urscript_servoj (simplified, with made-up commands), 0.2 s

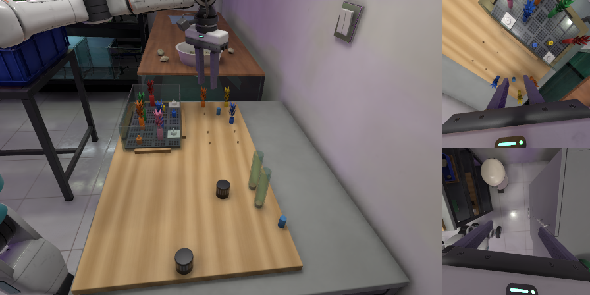R joints -32 126 30 88 121 -85 16, 460 -420 233, 0 0 -100, 0 -100 0, 128. L joints 95 75 -86 70 -96 96 54, 454 600 154, 4 8 -100, -86 52 1, 42. Torso joints 352. Base. Camera 542 -206 486, -3 81 -59, 100 8 6
right: servoj([-0.5608, 2.2059, 0.5315, 1.5336, 2.1036, -1.4760, 0.2758])
right: rq_move(0)
left: servoj([1.6586, 1.3072, -1.4989, 1.2261, -1.6769, 1.6797, 0.9346])
left: rq_move(172)
set_torso([0.352])
set_base([0.000, 0.000, 0.0000])

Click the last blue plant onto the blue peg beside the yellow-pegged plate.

left: servoj([1.6668, 1.1713, -1.5369, 1.0797, -1.6807, 1.6041, 0.7538])
set_base([0.000, 0.000, -0.0001])
